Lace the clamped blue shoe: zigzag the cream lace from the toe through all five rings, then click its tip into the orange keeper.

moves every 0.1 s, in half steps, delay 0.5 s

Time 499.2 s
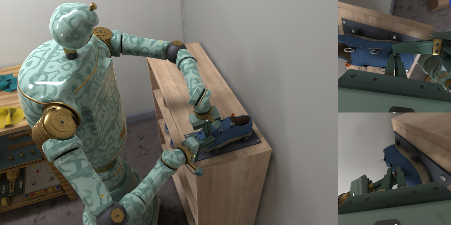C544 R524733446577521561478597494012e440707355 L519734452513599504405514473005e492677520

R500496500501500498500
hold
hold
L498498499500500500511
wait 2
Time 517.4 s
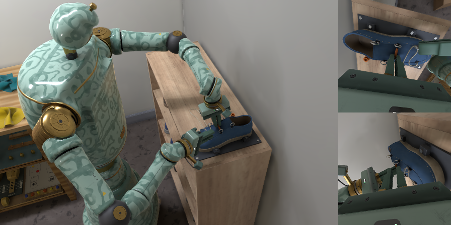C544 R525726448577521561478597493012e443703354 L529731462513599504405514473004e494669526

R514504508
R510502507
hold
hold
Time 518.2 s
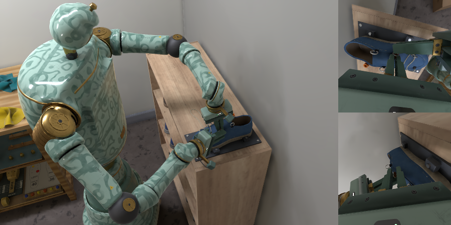C544 R536730450577521561478597493012e449705361 L531731456513599504405514473004e494670520

hold
hold
hold
L500498500500500500511
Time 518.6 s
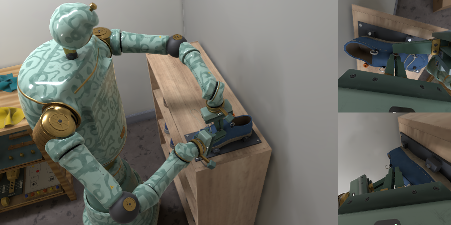C544 R536729450577521561478597493005e449704361 L531731456513599504405514473004e494670520

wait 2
R500500500
R502500494 L498492499
R505500483 L498478499
R506496473 L502468494
R506486473 L505470483
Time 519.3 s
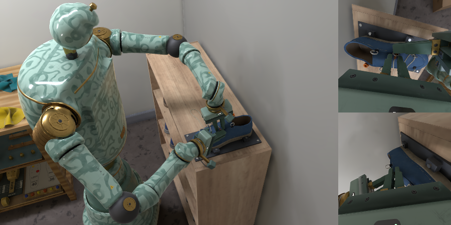C544 R536729450577521561478597493005e449704361 L531731456513599504405514473015e494670520

R505478474 L506480471
R506474479 L508488465
R504478485 L506496471
L502504484
R498496499 L501508496
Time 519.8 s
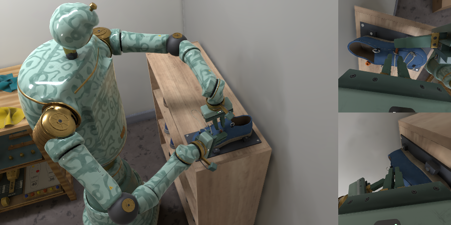C544 R537729446577521561478597493005e448703359 L531726455513599504405514473015e494667518

hold
hold
hold
L498500499500500500484
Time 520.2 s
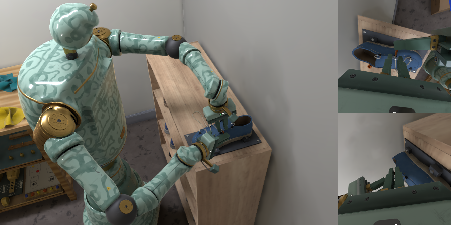C544 R538725442577521561478597493005e449699356 L533724450513599504405514473015e493666512

hold
hold
hold
hold
hold
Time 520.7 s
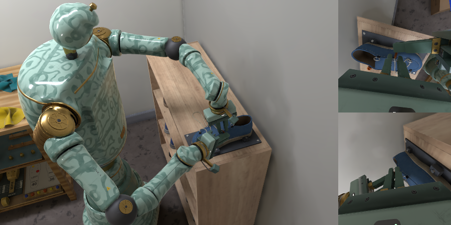C544 R538724442577521561478597493005e449699356 L533725449513599504405514473015e493667511

R500498500500502500511
hold
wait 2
R494498498 L502498501
R483498495 L507498504
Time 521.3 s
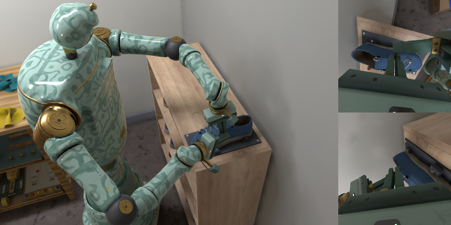C544 R538724442577521561478597493005e449699356 L533726449513599504405514473004e493667511

R469496491 L511498505498496499500
R461494491500504500500 L515498506498488499500
R462492508498512499500 L512496508498466501500
R468492533494522498500 L507494510495440503500
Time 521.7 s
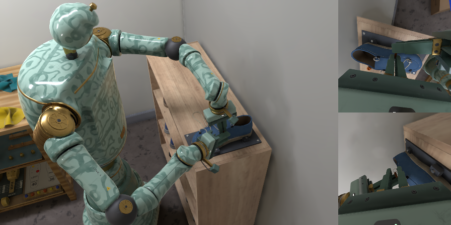C544 R538724442577521560478597493016e449699356 L533726449513599504405514473004e493667511

R473492553492528498500 L503494513493422502500e499480502
R474492561492530500500e521548566 L500492515491414504500e501478502
R477492560492532500500e521552581 L501490513491410504500e501480504
R480492557492534498500e515556594 L499492512493412504500e501484504
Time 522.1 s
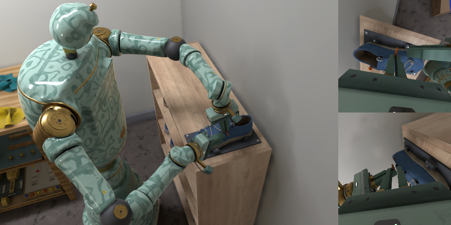C544 R532724441578522558478597494016e445699353 L536725450513599504407513466004e493667511

R487494554492534498500 L499492510493410504500e500486506
R499496549493532496500 L501494511493412504500e500488508
R507498548493532496500 L501494511491412502500e503482511
R510500544493534496500 L499496510493412502500
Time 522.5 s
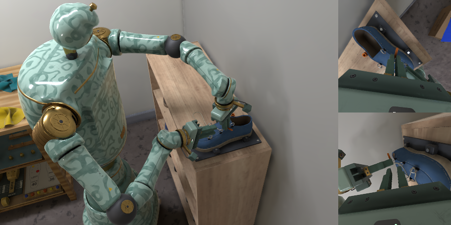C544 R526722453589524538477597493016e448709365 L536724453506600504446507416004e493663511

R513502541493530496500 L498496508495410503500
R517508536495524496500 L495500505498410501500
R520512524497516497500 L493502504498410499500
R520516512498508499500 L493502504501412498500
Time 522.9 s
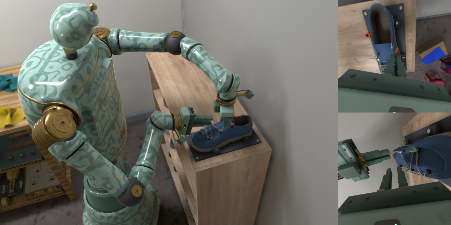C544 R524722462596524518477597494016e449718382 L537723455502600502500502400004e493661512

R515514504 L495502505500410500500e498476501
L493502502500410500500
R500500500 L496504505499412496500
L500512506497414489500
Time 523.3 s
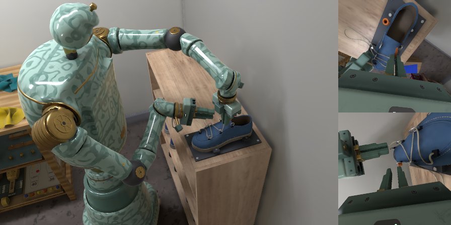C544 R528723471598522496478597494016e449722406 L536723456500600500567500426004e494657514

L504518507499426483500
L509516507499444481500e496478499
L507512504500464485500
L501506502500482492500
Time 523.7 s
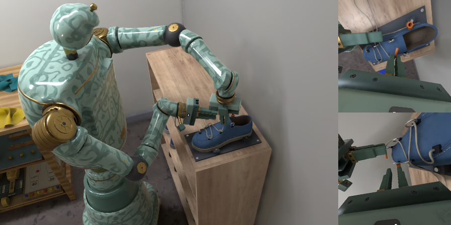C544 R531725471597522495478597494016e450721408 L535724457501600500597500474004e493653514

hold
hold
L500498500500500500500
hold
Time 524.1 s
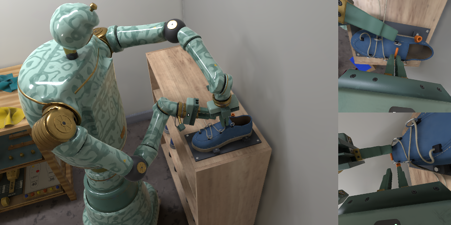C544 R531725471597522495478597494016e450721408 L536727458511599502597488522004e493650515

hold
hold
R508504500 L499502504
R516508502 L498504508
R520508502 L496504513
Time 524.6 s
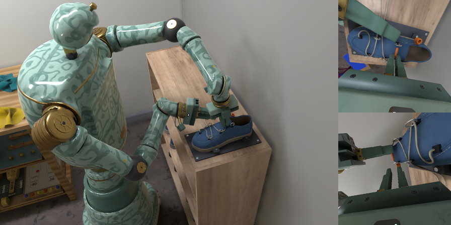C544 R530725471597522495478597494016e450721408 L536728459514599503595486527004e493649515

R518508501 L496500515
R515504500 L495498517
R510502501 L493498517
R506500502 L494498515
L496498513
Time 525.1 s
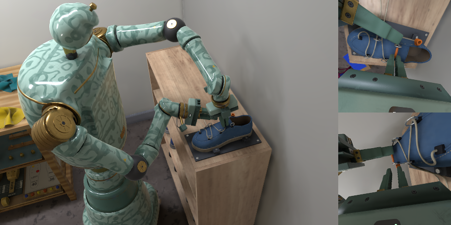C544 R533727472597522495478597494016e451720408 L536729460514599503595486527004e493649516

R500498500
hold
hold
R498500499501500498484
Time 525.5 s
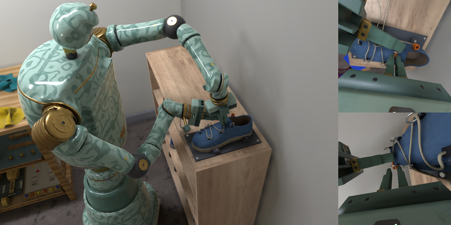C544 R536727472597522495478597494016e452719409 L535728464514599503595486527004e493647520

hold
hold
hold
hold
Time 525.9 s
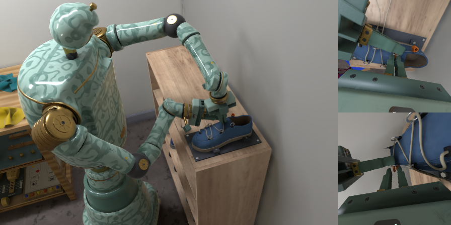C544 R536727472597522495478597494016e452719409 L535728465513599503595486527004e493647521

hold
L498498501500500500511
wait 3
R498498506 L500492500
R495498517 L500476500
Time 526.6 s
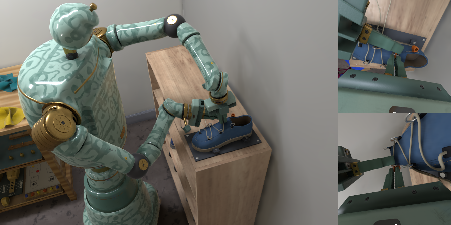C544 R536727472598521495479598494005e452719409 L535728464513599503595486527004e493647521

R491494524 L498468508
R490488528 L493472519
R491480526 L489482530502500501500
R494474523e508492517 L487492538
R496476515 L491500533
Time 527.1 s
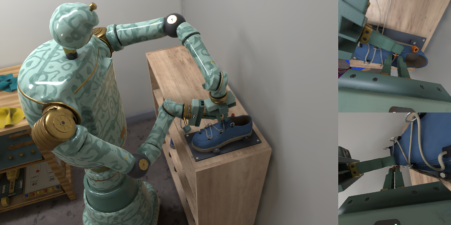C544 R536727472598521495479598494005e452719410 L535727465513599503595486527015e493646521

L495506517
R498496499
L498504499
hold
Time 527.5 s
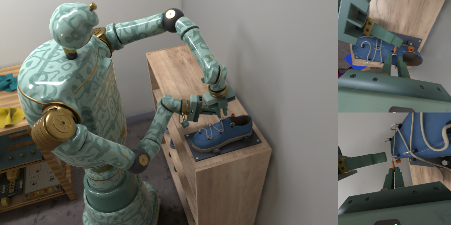C544 R534725478598521495478597494005e452718415 L534722469514599504595486527015e492642527

hold
L498500499500500500484
hold
hold
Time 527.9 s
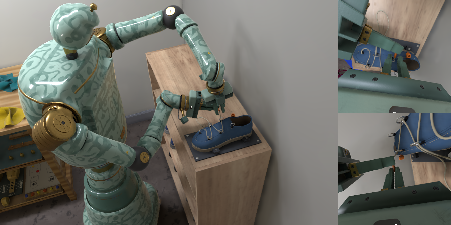C544 R534722479598521495479597494005e453718415 L533723472513599504595486527015e492643529

hold
hold
hold
R499498502500500500511
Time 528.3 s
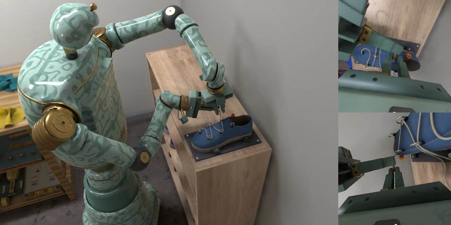C544 R534722479598521495479597494005e453718415 L533723473513599504595486527014e492643529

hold
L500498500
hold
R492498498 L502498501
R478498496 L506500502
R467496491500498500500 L509496505
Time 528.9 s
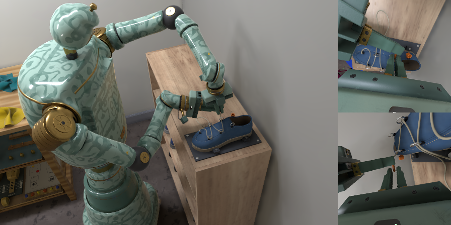C544 R534722479598521495478597494016e453718415 L533723472513599504595486527004e492643529

R462494481500494500500 L512490510
R472494465503486503500 L509480519
R492496448505476504500 L500470529e492474523
R505494437507468504500 L487466553
R509494432507466504500 L473468580499500504500
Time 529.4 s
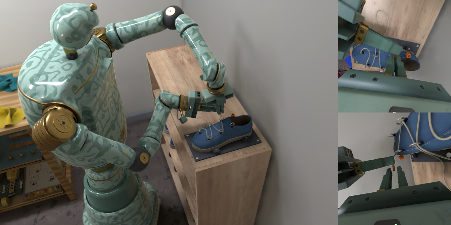C544 R532722479598521495478597494016e452719415 L533723473513599504595486527004e492643529

R511496439508466502500 L461476603500500506500
R514498450508466502500 L453480616500500508500
R519498455508464502500 L449482621
R522498458508464500500e506438412 L449482621498498508500
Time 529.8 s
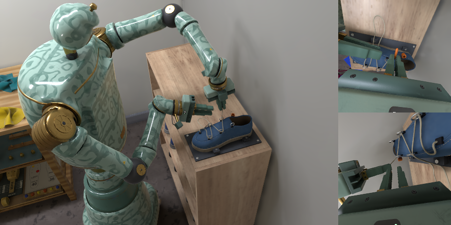C544 R527721472597523505477597494016e450721402 L535720476513599504595486527004e491641532

R520500464508466500500 L450482619500498508500e434522610
R519500468508466502500 L449482623500500508500e425528606
R512500479508472502500 L451482623500500508500e416530599
R504504495506482502500 L449482623500500508500e412544590
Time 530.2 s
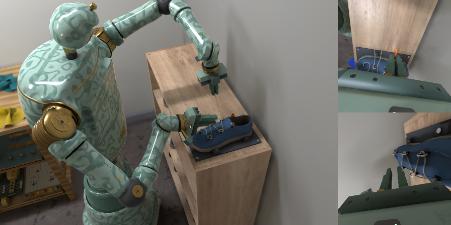C544 R530720459591524533477597493016e451710371 L527714499510599503596489527004e482636558

R498506506 L449484623500500506500e409550578
L451484621500500506500e409544564
L456486604500500506500
L466488576500500506500
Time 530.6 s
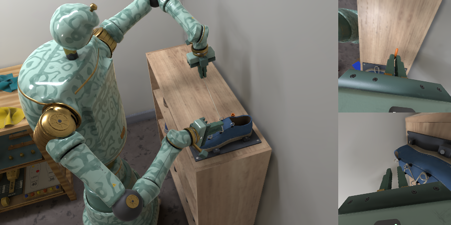C544 R534720452582522553478597493016e452701361 L518710521507600501596493527004e470639575

L484494535501510504500
L503500490501528502500
L518506451502550501500
L528508423502572501500
